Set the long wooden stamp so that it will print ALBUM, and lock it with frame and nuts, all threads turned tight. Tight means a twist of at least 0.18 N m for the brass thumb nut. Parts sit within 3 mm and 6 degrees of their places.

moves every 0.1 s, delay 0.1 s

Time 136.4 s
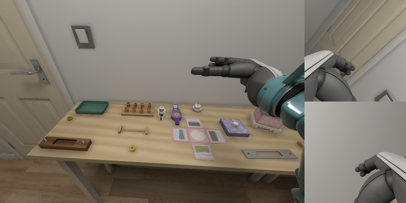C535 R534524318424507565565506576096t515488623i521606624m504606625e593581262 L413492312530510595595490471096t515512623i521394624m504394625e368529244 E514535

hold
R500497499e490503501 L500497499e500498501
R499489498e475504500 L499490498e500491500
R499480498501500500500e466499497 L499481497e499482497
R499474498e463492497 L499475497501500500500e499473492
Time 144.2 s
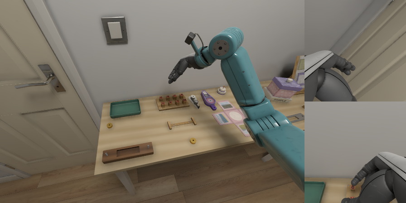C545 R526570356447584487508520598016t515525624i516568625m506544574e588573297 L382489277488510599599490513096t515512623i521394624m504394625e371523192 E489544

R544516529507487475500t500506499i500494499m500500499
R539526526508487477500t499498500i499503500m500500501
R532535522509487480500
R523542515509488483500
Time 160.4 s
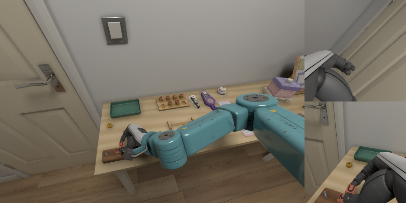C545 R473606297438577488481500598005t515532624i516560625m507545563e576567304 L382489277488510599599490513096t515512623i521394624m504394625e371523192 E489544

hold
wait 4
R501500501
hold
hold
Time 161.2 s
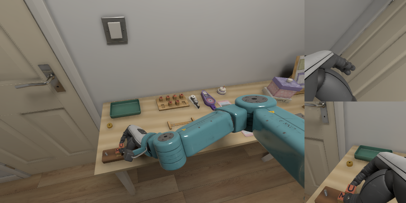C545 R473606297438577488481500598005t515532624i516560625m507545563e577568303 L382489277488510599599490513096t515512623i521394624m504394625e371523192 E489544

hold
R500504500500502499500
R500509500500503498500
R499513500
R499514500
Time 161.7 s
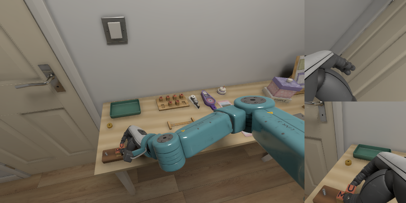C545 R474609297439578489484501599005t515532624i516560625m507545563e575570303 L382489277488510599599490513096t515512623i521394624m504394625e371523192 E489544

R500512500
R500509500
R499506500
R498505499
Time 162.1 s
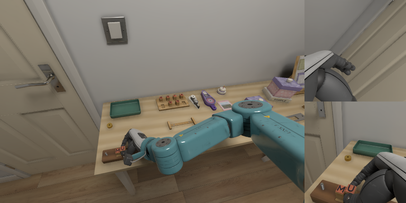C545 R473613297439578489484500599005t515532624i516559625m507545563e576572302 L382489277488510599599490513096t515512623i521394624m504394625e371523192 E489544

R498504499e498500500
R498503500e498499501
hold
hold
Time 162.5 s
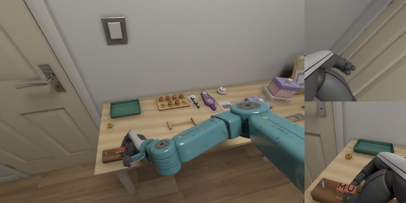C545 R472615297439578490484500599005t515532624i516560625m507545563e575573302 L382489277488510599599490513096t515512623i521394624m504394625e371523193 E489544

hold
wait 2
R500500499
hold
hold
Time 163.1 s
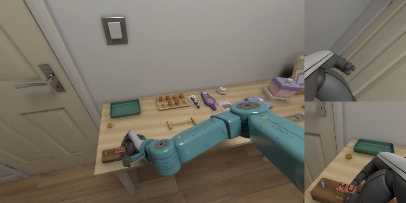C545 R472615297439578489484500599005t515532624i516560625m507545563e575573302 L382489277488510599599490513096t515512623i521394624m504394625e371523192 E489544

hold
Rt501508498i501493498
Rt500499500i500499500
Ri500501500
Rt500498500i500501500
Rt500498500i500502500
Rt500497500i500503500
hold
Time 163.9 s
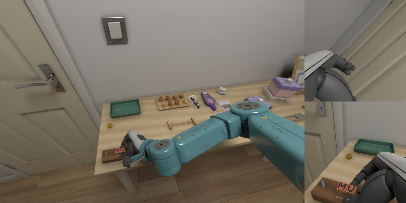C545 R472615297439578489484500599010t515529624i516563625m507545563e575573302 L382489277488510599599490513096t515512623i521394624m504394625e371523192 E489544

Ri499503500m500500502
Rm500499505
Ri500502500m500499504
R500495500t500499500i500502500m500499507
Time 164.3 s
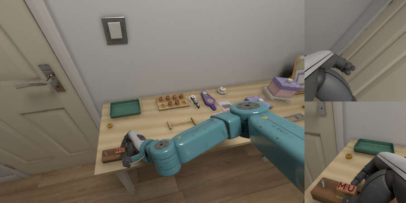C545 R472615297439578489484501599012t515527624i515566626m507543567e575573302 L382489277488510599599490513096t515512623i521394624m504394625e371523192 E489544

R500487500
R501478501t500498500i500502500m500500505
R502473503i500501500e501483507
R508474513m499500502e511478507
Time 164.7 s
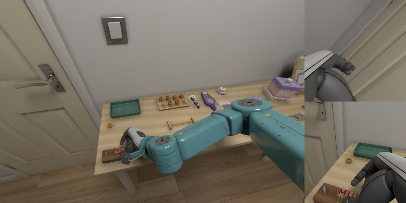C545 R473607297439578490484500599015t515526624i515568626m507543573e575568304 L382489277488510599599490513096t515512623i521394624m504394625e371523192 E489544

R517479528m499501502e527475503
R525485540e538474498
R530490547500499501500e542476492
R531494550e540479489
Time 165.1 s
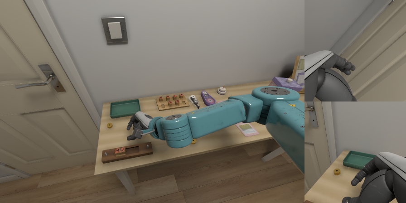C545 R483600312438578489483500599016t515526624i515569626m506544574e589558303 L382489277488510599599490513096t515512623i521394624m504394625e371523193 E489544

R532496551e533480488
R532498551e527481489
R532499551500499501500e521483491
R532501551e514484494
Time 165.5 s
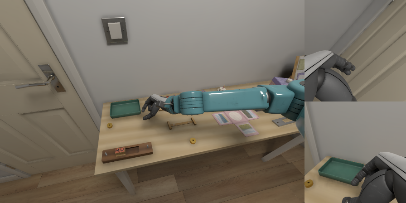C545 R496599335438577488482501598016t515526624i515569626m506544574e601550298 L382489277488510599599490513096t515512623i521394624m504394625e371523193 E489544

R532502550
R531503549500500500500
R529504547500499500500
R528506546e493492505
